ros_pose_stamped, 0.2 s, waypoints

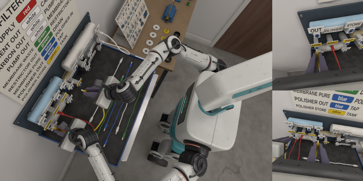R 586 123 250, 71 0 -71, 0 -100 1, 12. L 659 318 145, 71 0 -71, 1 -100 0, 12. Base. Camera 343 349 1030, 5 -38 -92, -93 -36 10
right_pose: {position: {x: 0.5858, y: 0.1234, z: 0.2499}, orientation: {x: 0.924, y: 0.003, z: 0.382, w: 0.002}}
right_gripper: {position: 0.0121}
left_pose: {position: {x: 0.6586, y: 0.3184, z: 0.1448}, orientation: {x: -0.924, y: -0.005, z: -0.383, w: 0.001}}
left_gripper: {position: 0.0124}
base: {forward: 0.0000, left: 0.0000, turn_left: 0.000}

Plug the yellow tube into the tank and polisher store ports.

right_pose: {position: {x: 0.5860, y: 0.1234, z: 0.2498}, orientation: {x: 0.924, y: 0.003, z: 0.382, w: 0.002}}
right_gripper: {position: 0.0000}
left_pose: {position: {x: 0.6678, y: 0.3189, z: 0.1448}, orientation: {x: -0.924, y: -0.004, z: -0.383, w: 0.001}}
left_gripper: {position: 0.0000}
base: {forward: -0.0001, left: 0.0000, turn_left: 0.000}
